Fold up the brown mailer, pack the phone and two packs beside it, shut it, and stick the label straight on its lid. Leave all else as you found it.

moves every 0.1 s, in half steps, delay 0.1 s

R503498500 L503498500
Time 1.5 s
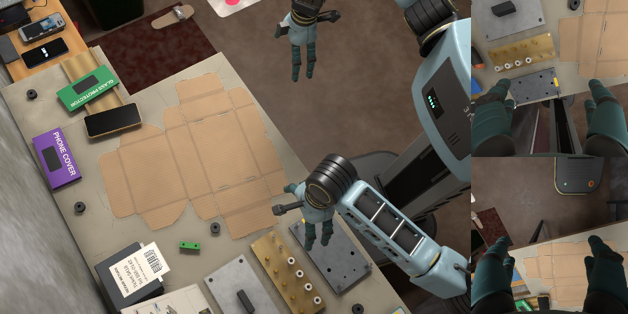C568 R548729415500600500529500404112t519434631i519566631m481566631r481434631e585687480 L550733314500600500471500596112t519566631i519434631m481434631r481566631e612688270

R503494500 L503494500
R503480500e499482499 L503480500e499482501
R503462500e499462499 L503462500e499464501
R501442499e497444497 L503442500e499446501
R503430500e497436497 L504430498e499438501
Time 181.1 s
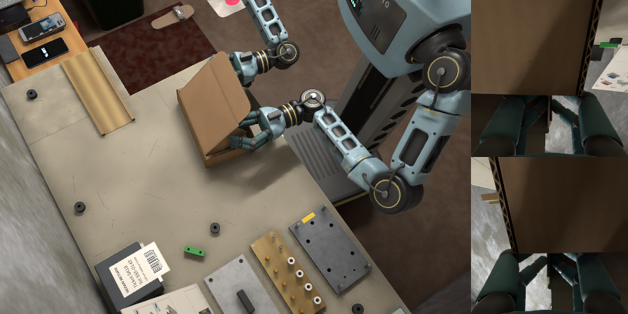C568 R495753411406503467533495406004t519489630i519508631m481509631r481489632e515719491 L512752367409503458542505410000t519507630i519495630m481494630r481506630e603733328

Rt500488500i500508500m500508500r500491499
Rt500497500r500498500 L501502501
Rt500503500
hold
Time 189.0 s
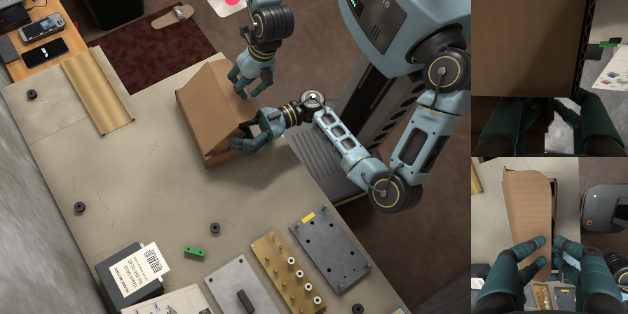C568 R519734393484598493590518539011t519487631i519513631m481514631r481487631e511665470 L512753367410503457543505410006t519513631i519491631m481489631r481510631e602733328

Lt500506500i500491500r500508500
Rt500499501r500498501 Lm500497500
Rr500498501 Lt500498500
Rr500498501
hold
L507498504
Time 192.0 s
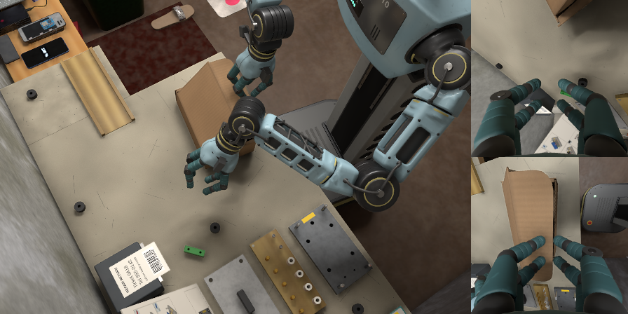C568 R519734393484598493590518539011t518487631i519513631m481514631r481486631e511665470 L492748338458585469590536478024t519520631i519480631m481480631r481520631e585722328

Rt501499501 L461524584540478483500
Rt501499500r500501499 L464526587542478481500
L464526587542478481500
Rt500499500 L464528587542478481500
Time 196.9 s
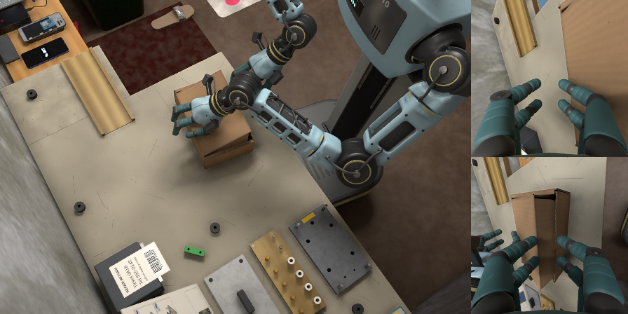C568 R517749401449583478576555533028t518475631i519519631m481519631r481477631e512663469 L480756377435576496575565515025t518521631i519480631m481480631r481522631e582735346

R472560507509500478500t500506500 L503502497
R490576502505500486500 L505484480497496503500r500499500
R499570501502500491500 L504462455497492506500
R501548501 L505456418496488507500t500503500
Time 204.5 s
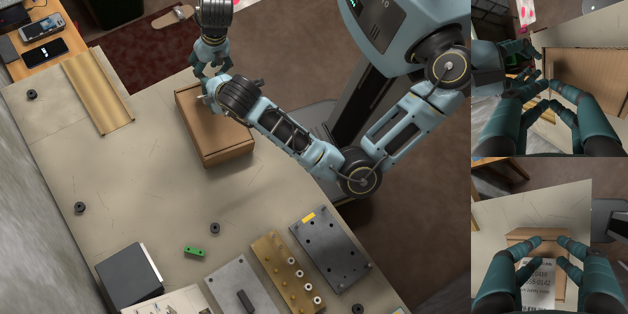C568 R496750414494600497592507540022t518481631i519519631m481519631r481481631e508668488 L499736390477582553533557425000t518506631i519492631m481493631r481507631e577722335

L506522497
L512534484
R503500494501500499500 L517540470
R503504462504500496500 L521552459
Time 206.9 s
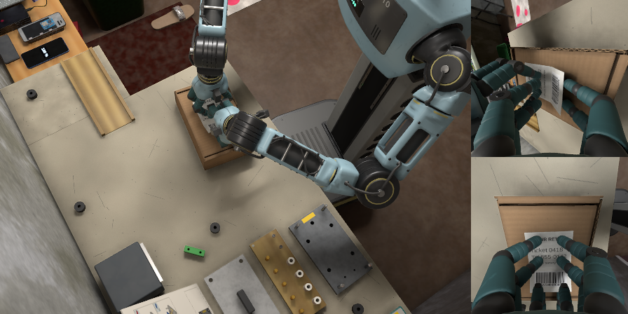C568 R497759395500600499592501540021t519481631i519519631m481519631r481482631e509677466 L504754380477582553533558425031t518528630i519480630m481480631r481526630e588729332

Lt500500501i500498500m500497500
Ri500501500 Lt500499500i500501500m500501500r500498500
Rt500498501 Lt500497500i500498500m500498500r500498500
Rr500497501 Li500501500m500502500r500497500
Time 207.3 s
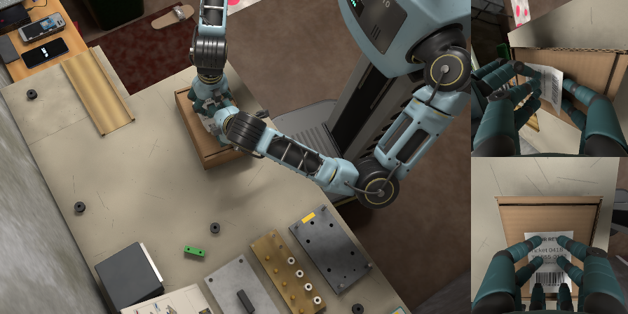C568 R497759395500600499592501540021t519481631i519519631m481519631r481482631e509677466 L504754380477582553533558425031t518526631i519479631m481479631r481525631e588729332

Li500498500m500498500r500499500
hold
hold
L504498496
L507498490
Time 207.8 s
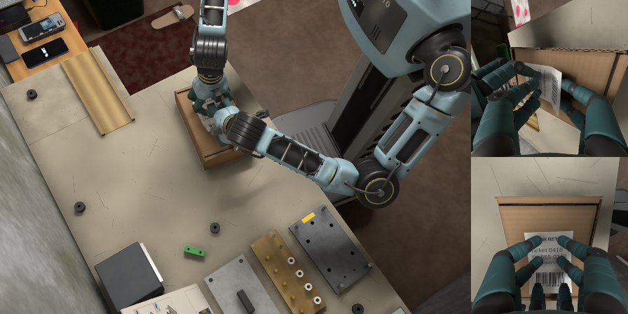C568 R497759395499600499592501540022t519481631i519520631m481519631r481482631e509677466 L504754380477582553533558425030t518523631i519477631m481477631r481523631e588729332

Rr500497502 L509498484
L509498481
Rr500496502 L509498481
Rt499498501 L506496481
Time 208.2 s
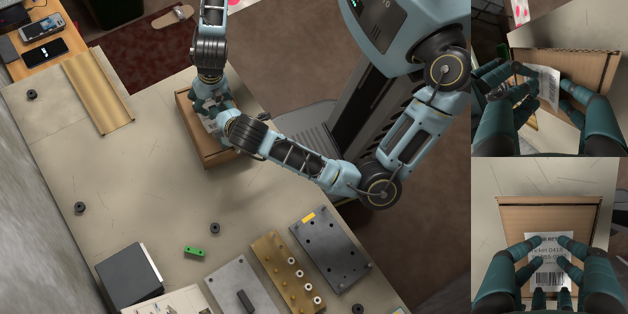C568 R497759395499600499592501540022t519481631i519520631m481519631r481482631e509677466 L505754378477582553533558425030t518523631i519477631m481477631r481523631e589729331

L506496481
L508498483
Rt500497501 L507498487
hold
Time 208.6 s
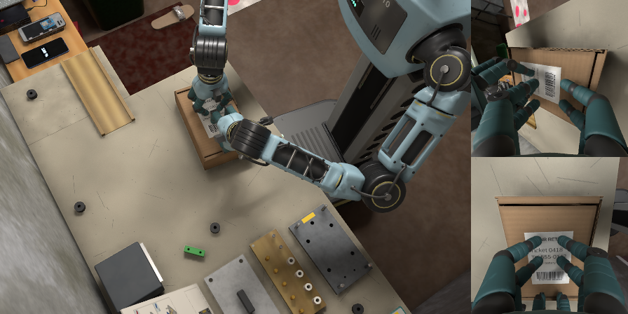C568 R497759395499600499592501540022t518481631i519520631m481519631r481481631e509677466 L506753375477582553533558425030t518523631i519477631m481477631r481523631e591728329

L501500499
hold
Rr500495501
hold
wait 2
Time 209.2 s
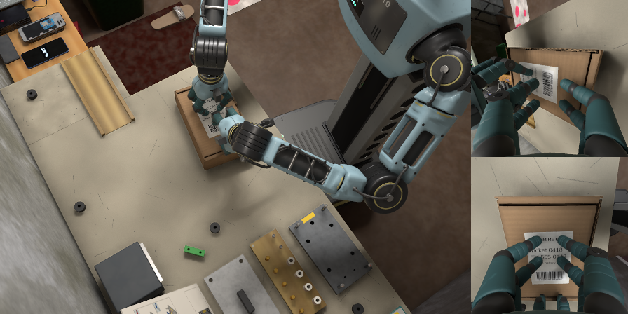C568 R497759395499600499592501540022t518481631i519520631m481519631r481481631e509677466 L507753374477582553533558425030t518523631i519477631m481477631r481523631e591728329

L499500501
hold
hold
Rr500496502
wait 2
R502492504 L527490468
R503476500r500495502 L555478434
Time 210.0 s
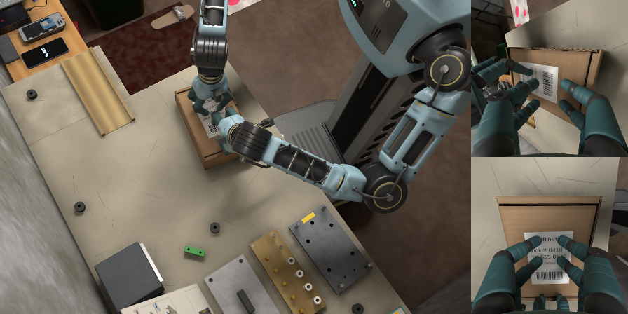C568 R497759395499600499592501540023t518481631i519520631m481519631r481481631e509677466 L507753374477582553533558425030t518523631i519477631m481477631r481523631e591728329

R514470475 L578470403
R529470448t500501500r500500499 L589464394
R535488438t500502499r500503499e519506441 L593464393
R530508446e519510444 L593464393
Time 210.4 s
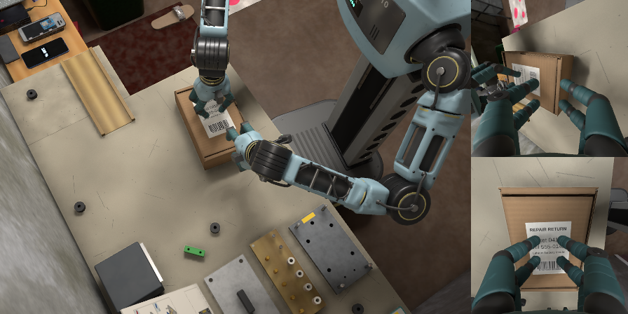C568 R499755390500600500592500540024t518479632i519520631m481519631r481478632e510676464 L517749360476582553533558425030t518523631i519477631m481477631r481523631e602726322

R518526465r500503499 L593464393
R509536484 L586464400
R503530497 L563472428499502499500
R500512503 L536482460
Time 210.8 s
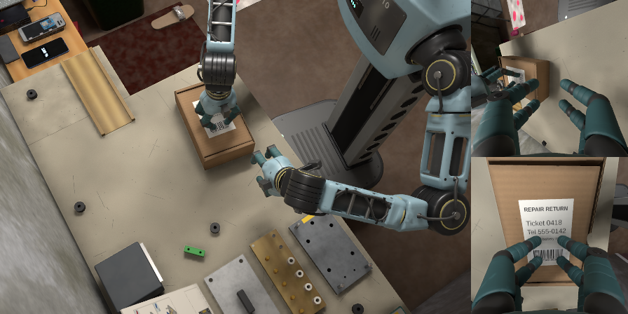C568 R502759384500600500592500540022t518481631i519520631m481519631r481481631e512678457 L531744343476582553533558425030t518523631i519477631m481477631r481523631e617719315

R502482504 L516494485
R500454508
R493426529
R488414557e487450559
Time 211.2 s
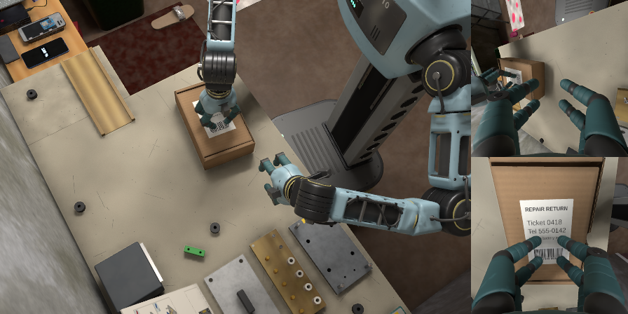C568 R502755385500600500592500540023t518481631i519520631m481519631r481481631e512678457 L534743340477582553533557425030t518523631i519477631m481477631r481523631e622716313

R488424590e484446588
R491442616e485452611
R493456632i500499500e489462625
R493464638e497468633
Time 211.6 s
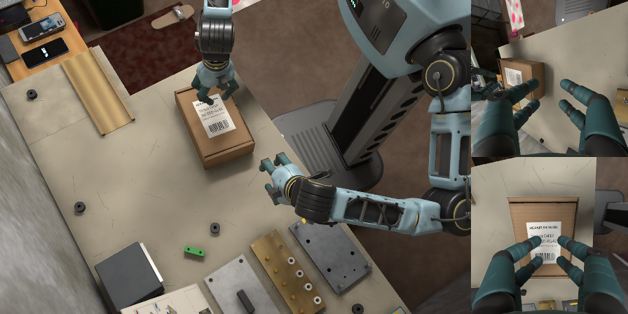C568 R500744398499600499592501540023t518481631i519520631m481519631r481481631e510670469 L535743340477582552532557425030t518523631i519477631m481477631r481523631e622716313

R495464639
R496468635
R499476599
R500488559
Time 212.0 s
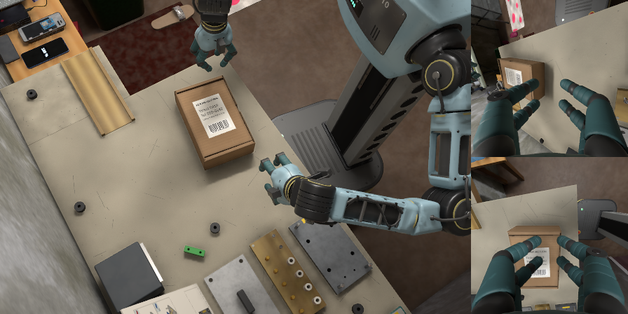C568 R498739418500600499592501540022t518481631i519519631m481519631r481481631e510665490 L535743340477582553533557425030t518523631i519477631m481477631r481523631e622716313

hold
hold
hold
hold
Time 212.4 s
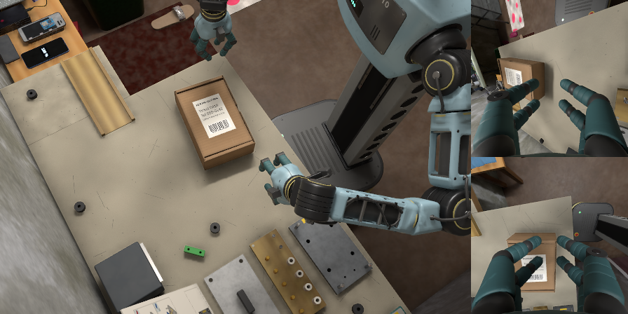C568 R498738423500600500592500540022t518481631i519519631m481519631r481481631e511665497 L534743340477582552533557425030t518523631i519477631m481477631r481523631e622716313

hold
hold
R502498504 L503498503
R502498504 L503498503
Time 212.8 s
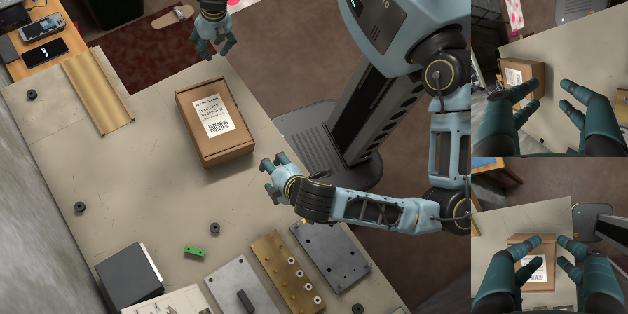C568 R498738423500600500592500540022t518481631i519519631m481519631r481481631e511665497 L535743340477582552533557425030t518523631i519477631m481477631r481523631e622716313

hold
hold
hold
hold
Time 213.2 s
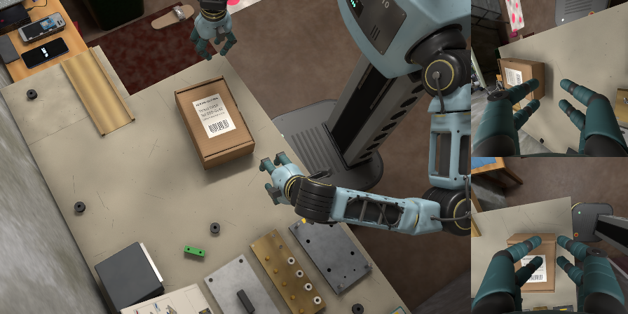C568 R498738423500600500592500540022t518481631i519519631m481519631r481481631e511665497 L535743340477582552533557425030t518523631i519477631m481477631r481523631e622716313

done
